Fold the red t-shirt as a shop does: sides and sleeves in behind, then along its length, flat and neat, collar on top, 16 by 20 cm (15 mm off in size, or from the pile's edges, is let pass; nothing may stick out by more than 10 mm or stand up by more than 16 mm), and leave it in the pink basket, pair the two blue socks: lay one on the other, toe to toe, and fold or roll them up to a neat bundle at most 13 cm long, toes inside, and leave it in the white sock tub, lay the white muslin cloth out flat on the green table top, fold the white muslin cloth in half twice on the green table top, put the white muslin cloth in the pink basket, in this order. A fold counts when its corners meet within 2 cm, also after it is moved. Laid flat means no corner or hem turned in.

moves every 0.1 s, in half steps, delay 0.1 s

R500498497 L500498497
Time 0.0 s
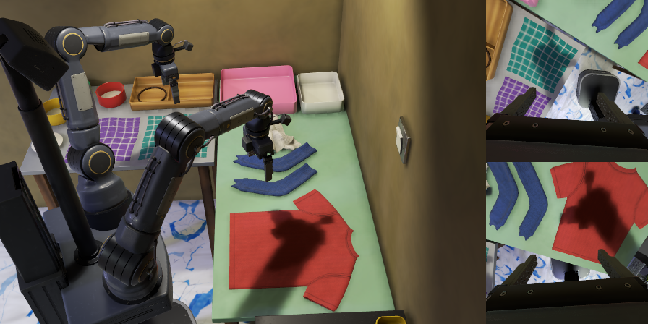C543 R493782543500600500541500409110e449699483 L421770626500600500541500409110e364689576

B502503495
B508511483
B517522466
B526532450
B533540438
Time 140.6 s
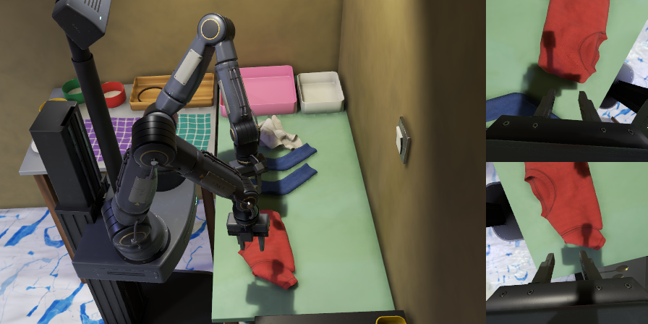C543 R486811491507600503599494488045e438690471 L485819550505599486404500472042e466704609

R499520514500482496500 L485498491509534491500
R497518510502484496500 L487498491509532491500
R498514504502486498500 L489498491507524493500
R498510502500490498500 L491500493504518494500
R500504502
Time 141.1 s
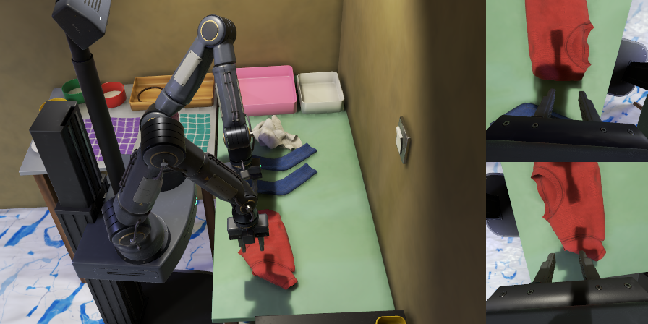C543 R486816493508600505600492501042e442692471 L482819548509599491400509496042e466703605

hold
L498498500500500500500
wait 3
R498498498
R498500496
hold
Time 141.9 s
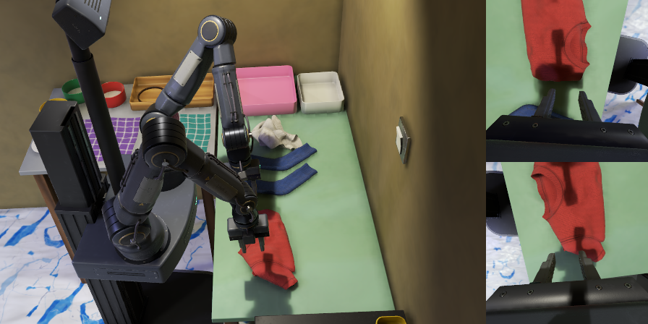C543 R486816492509600505600491502042e442692471 L482819548509599491400509498042e466702605

hold
R498498500
hold
R496504506500496500500 L496504496
R493514513500490500500 L493512489502500498500
R490530523498480498497 L488524481502500498497
R487542531496474498500 L484536475504500496500e536522453
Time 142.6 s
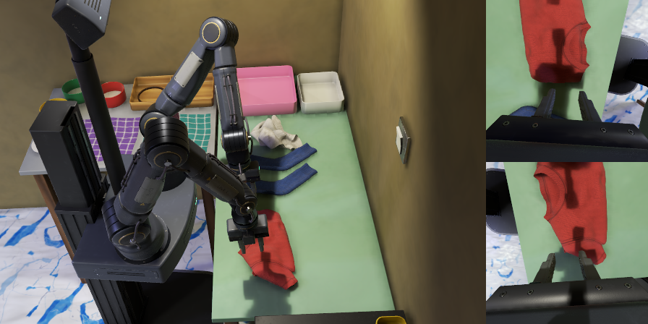C543 R485819495509599505599491509042e445693473 L481821546510599492400510498042e469703601

R485554533496468498500 L484546475504500496500e543528443
R488560529496466498500 L486554477504500496500
R488562523496470498500 L489556483
R491560517498480498500 L491558489502500498500
R493554513500488498500 L494552496
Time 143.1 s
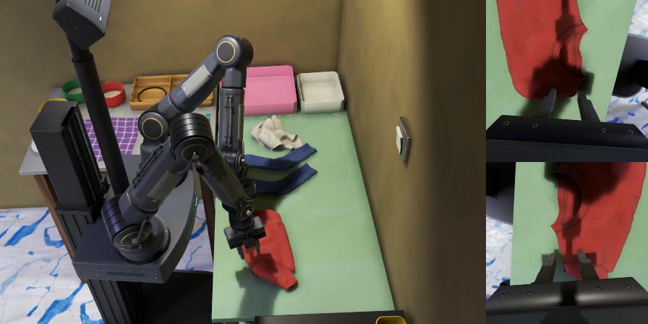C543 R483835502509600504593490534039e458702486 L478835541512599495401512498039e480712586

R496542506 L496542498
R496526504 L498528500
R498512502 L498512500500500500497
hold
hold
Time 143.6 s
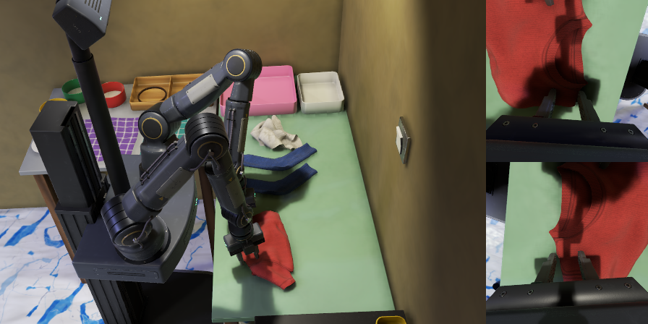C543 R482841503510599504593490536039e463706492 L478841540512599495401512498039e484717582

hold
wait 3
R498500500 L498502500
R498502500
R498504500 L498502502
L498502502
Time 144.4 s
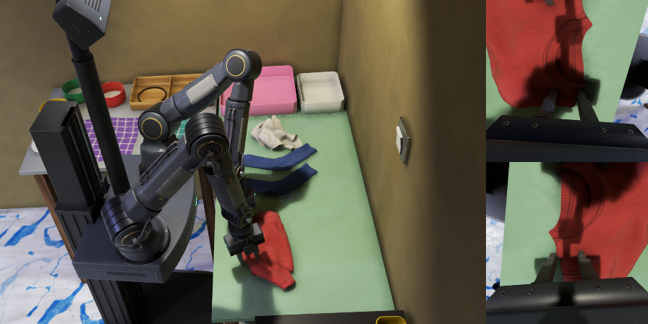C543 R482842503510599504593490536039e463707492 L478842540512599495401512498036e484717582

R500502500
R500502500 L498502500
R498502500
hold
hold
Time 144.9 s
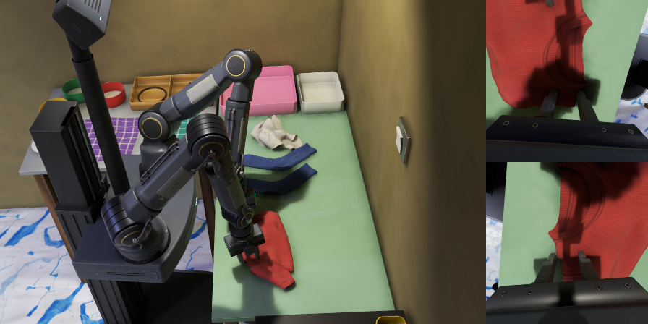C543 R482842503510599504593489536039e464707492 L478842540512599495401512498036e484717582

R498500500500500500494 L498502500500500500496
R500502500 L500502500
R502502500500500500490 L500502500500500500490
R502500502 L502502500500500500490
R502500502498500500494 L502502500500500500496
R502502502 L502502500
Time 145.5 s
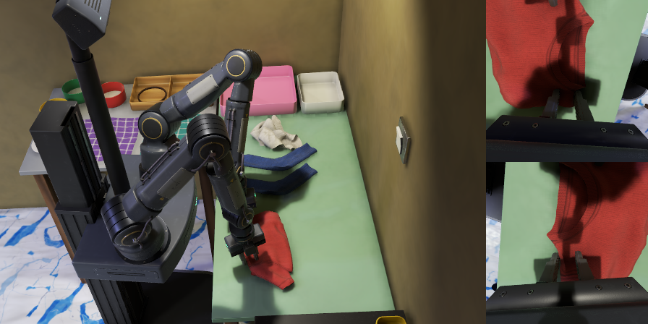C543 R483842503510599504593489536023e464707492 L479842540513599495401513498024e484717582

R502502500500500500497 L502502502500500500496
R504502500 L504502502
R502502500500500500495 L502502500502500502495
R502502502 L502502500
R502502500500500502496 L502502500500500500495
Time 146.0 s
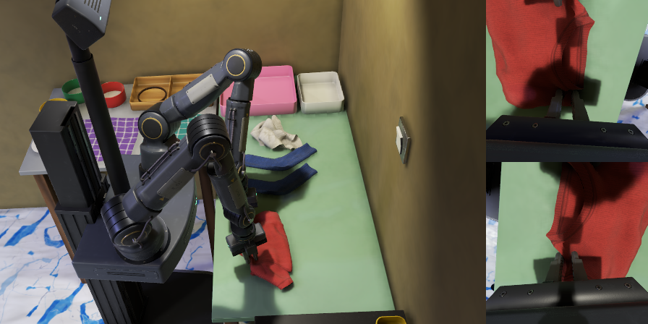C543 R484842503510599504593489536015e464708492 L480842540512599495401512498016e484717583

R504502502 L504502500
R504502500500500500496 L502502500500500500497
R502502502 L504502500
R502502500500500500497 L504502500502500500497
R504502502 L504502500
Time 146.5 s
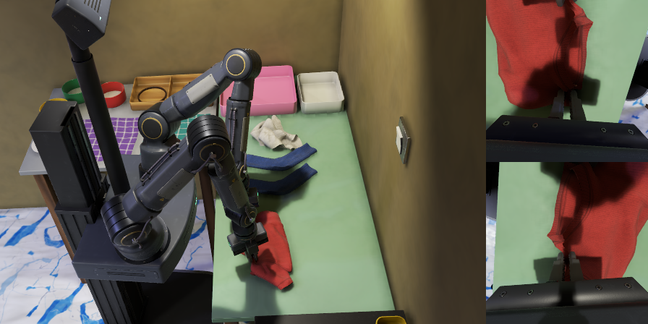C543 R485842504510599504593489536004e464708491 L481842540513599495401513498006e484717583

R504502500 L504502500
R504502500 L504502500500500500500
R504502500 L504502500
R504502500500500500490 L502502500500500500490
hold
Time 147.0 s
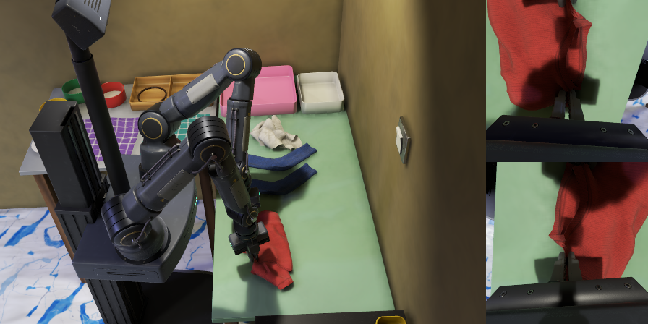C543 R486842504509599504593490536004e465708490 L482842540513599495401512498005e484717583

R500502500
hold
hold
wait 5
R500488500498504500500 L502490500
R502472498498506500500 L502474500500500502500
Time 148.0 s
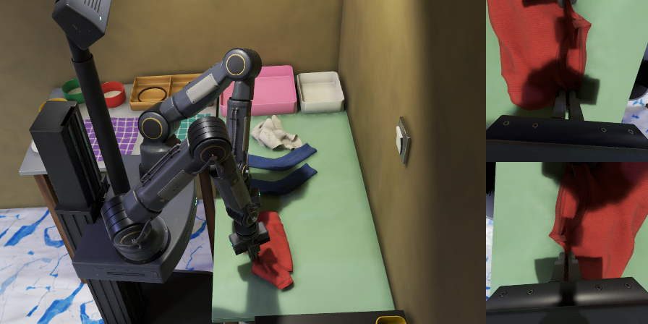C543 R486842504509600504593490536004e464707490 L482841540512599495401512498004e484717584

R506452498498508502500 L504454500
R508440499500510502500 L508442501500500504500
R512432499500510504500 L512434501500500506500
R514430499498512504500 L518432501500500506500
R520428498498512506500 L524428500500500506500
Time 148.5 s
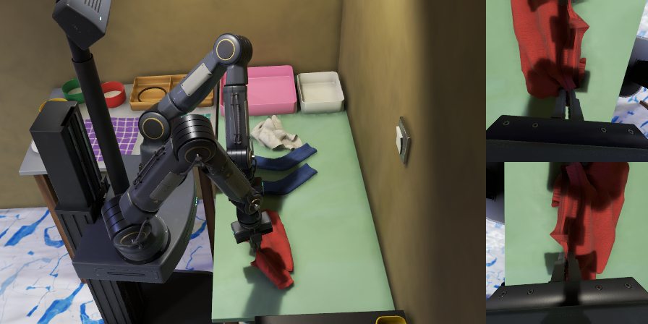C543 R489827504507600502596493528004e455699481 L485826541509599495400509498004e476708594

R524432500498512506500 L528430500499500508500
R530436500500512506500 L536432501499500508500
R534440501498510506500 L540436501499500508500
R538444501498510506500 L544440500501500508500
R542450501498512504500 L548444500502500506500e503508518
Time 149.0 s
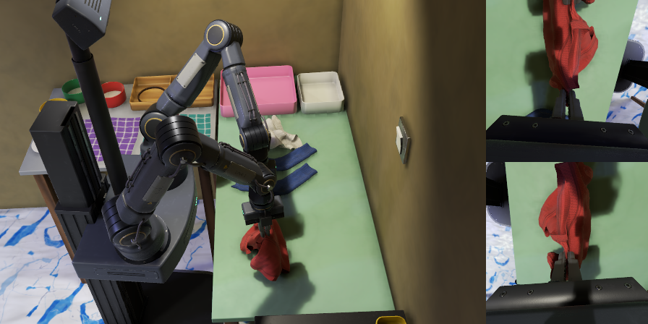C543 R497810504502600500598498518004e449695476 L495809541502600495400502498004e470705603

R548454500500512502500 L554450500
R552460500500512500500 L556458503
R554466500500512500500 L558462501500500500500
R554472500500510500500 L558466501
R546480500500508500500 L548476502
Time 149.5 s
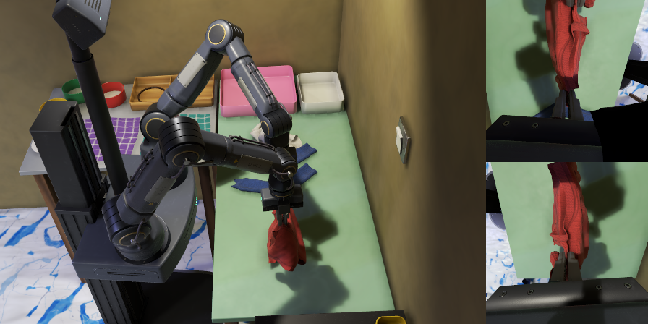C543 R511800504500600500600500508004e452697477 L510798541500600495400500498004e472708605

R534486501500506500500 L538484501
R516494501 L518492499
hold
L498498500
R498498500
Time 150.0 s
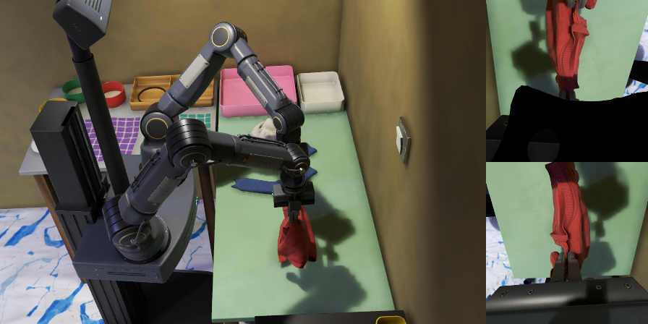C543 R516799504500600500600500506004e454699478 L515796541500600495400500498004e474709604

hold
hold
hold
hold
hold
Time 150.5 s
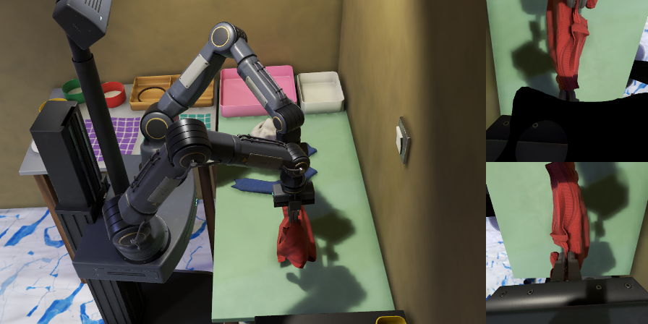C543 R516799504500600500600500506004e454699478 L515796541500600495400500498004e474709604

hold
hold
hold
hold
hold
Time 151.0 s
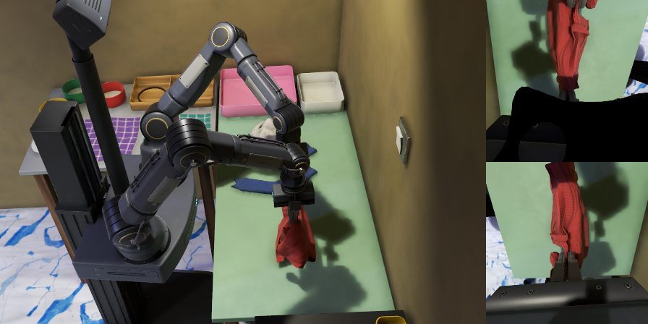C543 R516799504500600500600500506004e454699478 L515796541500600495400500498004e474709604

hold
hold
hold
hold
hold
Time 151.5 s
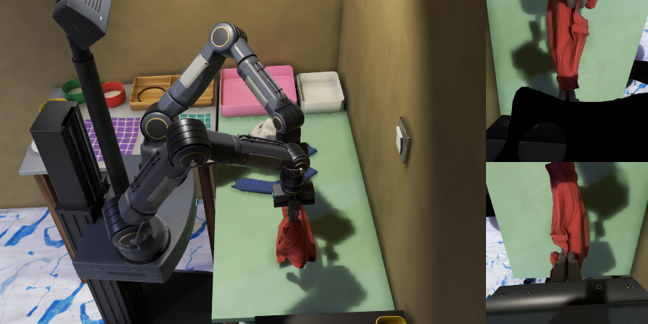C543 R516799504500600500600500506004e454699478 L515796541500600495400500498004e474709604

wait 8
R498498500500502500510
R498498500500502500508
hold
hold
hold
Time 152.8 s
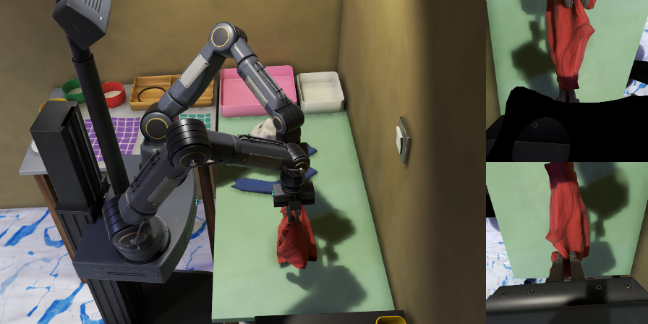C543 R516799504500600500600500505014e454699478 L515796541500600495400500498004e474709604

hold
R498500500500500498512
hold
hold
hold
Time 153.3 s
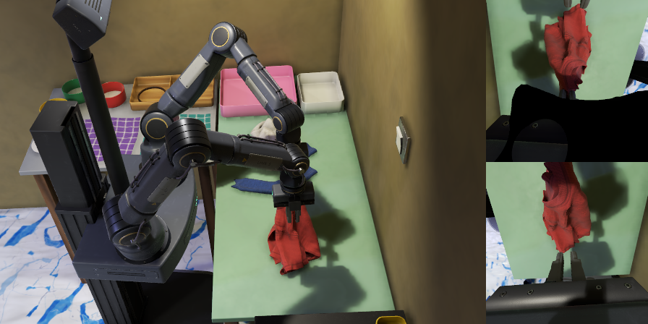C543 R516799504501600500600499505012e454699478 L515796541500600495400500498004e474709604

hold
hold
R498498500500500500511
hold
hold
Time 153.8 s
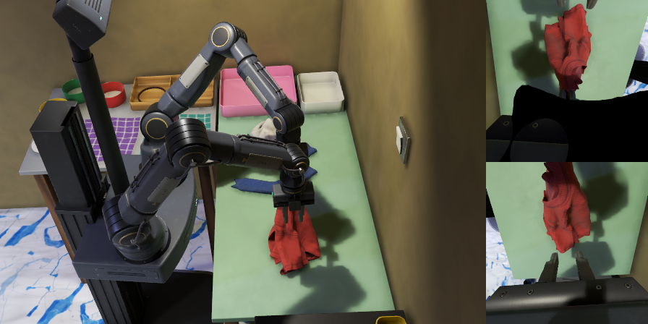C543 R516799504501600500600499505035e454699478 L515796541500600495400500498004e474709604

hold
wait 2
R498484494506500500500 L498484500500500498500
R499470488514500501504 L498468500500500496500
R499456482522502502500 L496450500499500492500
R498450478528504502507 L496438500499500490500
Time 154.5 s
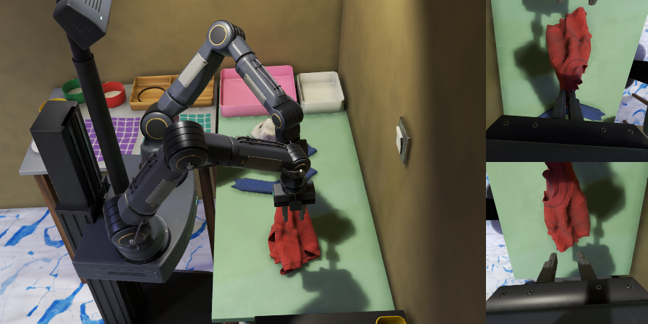C543 R516794502500600508600500504039e452698472 L515791541503600495400503498004e471706605

R496456472532504503500 L496430500501500490500
R497468468536502501503 L496428500501500488500
R495476465538500501500 L496430502501500488500
R493478461538500501500 L494430502501500488500
R493484463536500501500 L494436503501500488500
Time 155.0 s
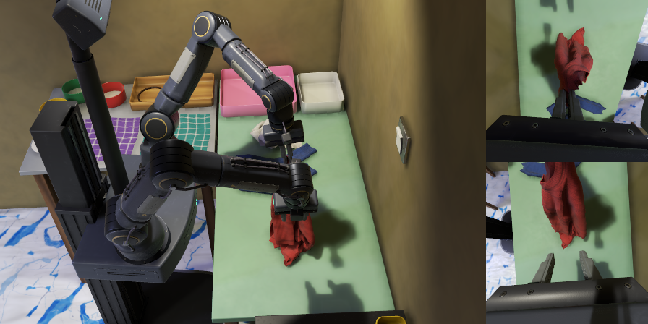C543 R515786494499592539600500503045e446698457 L514773541513599495401513498004e461699606

R493488465536500501505e495516457 L496436504499500486500
R491490469538500501500 L496434504499500486500
R490494477536500501500 L494436503501500486500
R489498483536500501500 L494436502501500486500
R489500489536500501500 L496440502501500486500
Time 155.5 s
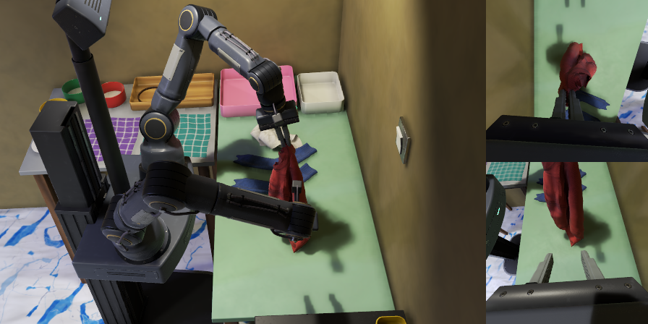C543 R513784487498575566600500503050e445703446 L513757542525597495403525498004e451694607

R491502491538500501500 L496440502499500486500e475492506
R491504493538500501500 L496440502499500484500e475492506
R493506493534500501500 L494444502501500486500
R492506495532500501500 L494448500501500486500
R494508498526500500500 L496460502501500490500
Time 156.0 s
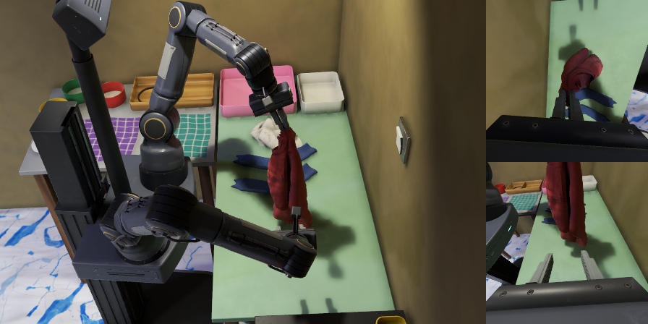C543 R512785485498550586600500503050e448712437 L513742542537593496407537498004e445691608

R494506500520500502500 L496470502499500492500
R496502500 L496484502
hold
L498498502500500498500
hold
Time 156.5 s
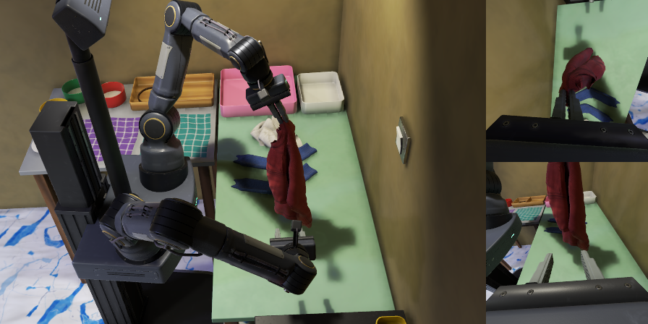C543 R511786484497543590600500503050e449715434 L512738542540591495409540498004e442691608

hold
hold
hold
R498500504
hold
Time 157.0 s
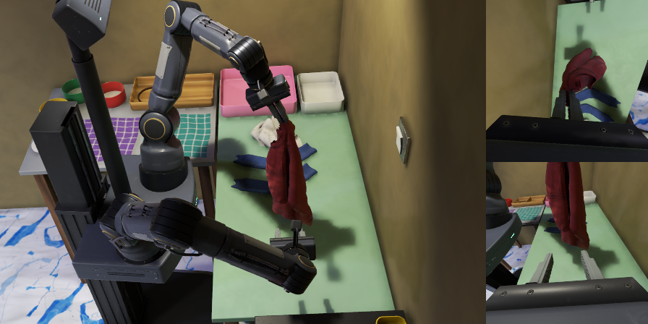C543 R511786484497543590600500503050e449715434 L512739542541591496409541498004e442691608

hold
R498498502
hold
hold
hold
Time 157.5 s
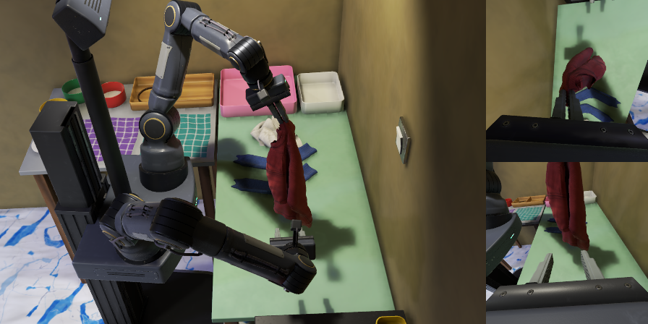C543 R511786484497543590600500503050e449715434 L512739542541591496409541498004e442691608

hold
hold
hold
hold
hold
hold
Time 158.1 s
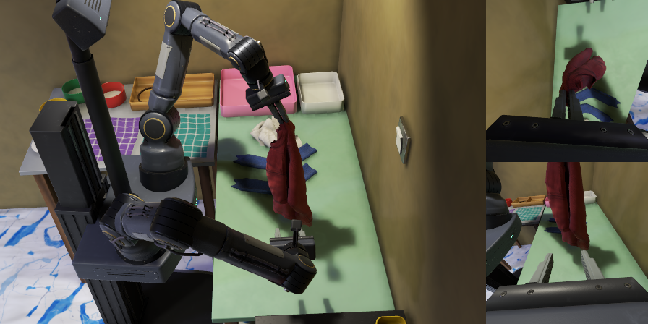C543 R511786484497543590600500503050e449715434 L512739542541591496409541498004e442691608

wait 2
R498498502 L498498502498494500500
L498498502496486502500
R496496502502500498500 L498498500492478501500
R496494502 L498500500490474501500
R496492502502502500500 L498500502488468501500
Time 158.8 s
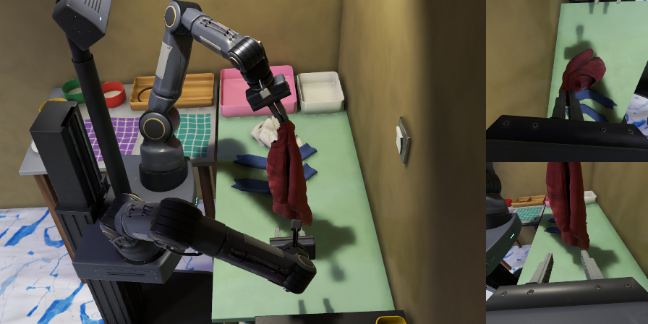C543 R511786485498542591600500503050e449715434 L512738542540591496409540486004e443690607

L498498502488464503500
R496494500502500500500 L498498502488464503500
R496494500 L498498502488464503500
R496492500502500500500 L498498502486464503500
R496492502502500500500 L498498502486464503500
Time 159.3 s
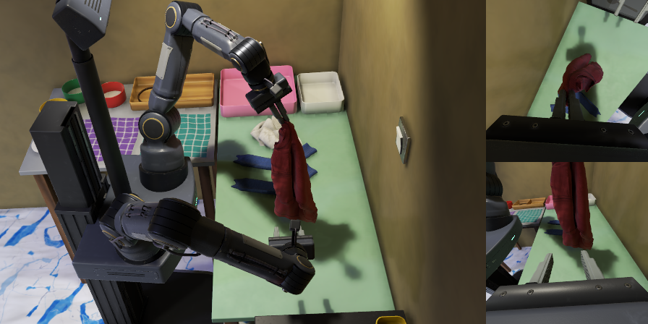C543 R511785484498541591600500502050e448715434 L512738542539592499418534455004e443690606

R496492502 L498500502488466503500
R498492502502500498500 L498500502488464503500
R498492502 L498498502486464503500
R496492502502500500500 L498498502486464501500
R496492502502500500500 L498498502488464501500
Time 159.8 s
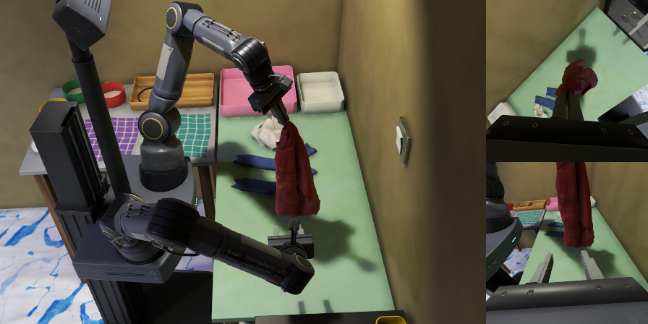C543 R510783484498539592600500502050e447714433 L512739542536593500436525428004e444690605

R496492502 L498498500488464503500
R498492502502502500500 L498498502488464503500
R498490502 L498498502486464503500
R496492502502500500500 L498498502486464501500
R496492502 L498498502488464501500
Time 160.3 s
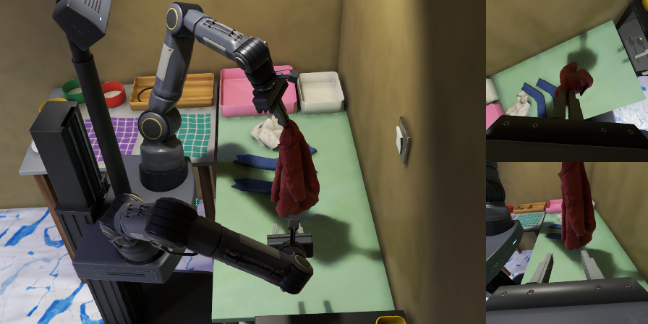C543 R510781485499538593600500501050e446714433 L512738542534594500462514409004e444690603

R496492502 L498498502488464501500
R498490504502500500500 L498498502488464501500
R496490504 L498500502488464501500
R496490504 L498500502488464501500
R496490502 L498500502488466501500
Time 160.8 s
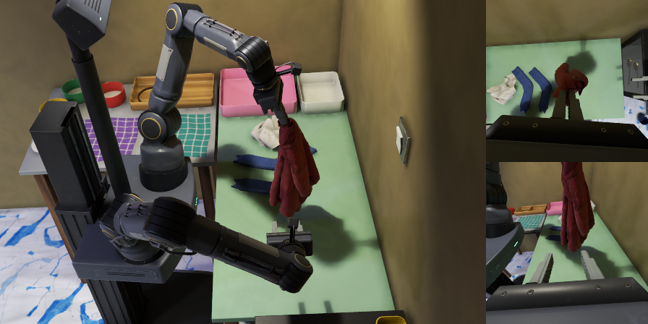C543 R509779485498536593600500502050e446713433 L513739542533594501494504400004e444690602

R496490504502500498500 L496498502488464499500
R496490504 L498498502486464499500e504502502
R496490502 L498498500488464501500
R498488502 L498500502488464501500
R498488504 L498498502488464501500
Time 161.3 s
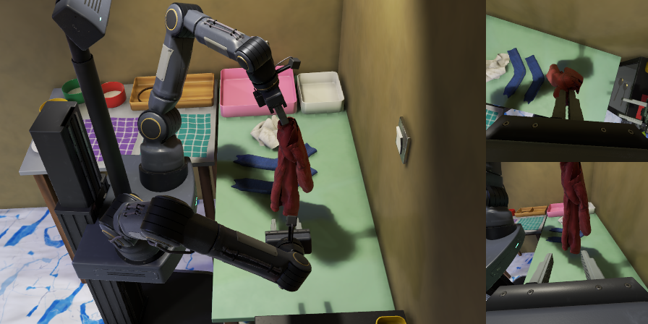C543 R509777485499535594600500502050e445712434 L513739542532595501526493404004e444690602

R498488504502500500500 L498498502486464501500
R496490504 L498498502486464501500
R498490502 L498498502488466499500
R496490504 L498498502490470499500
R498492504 L498498502492476499500
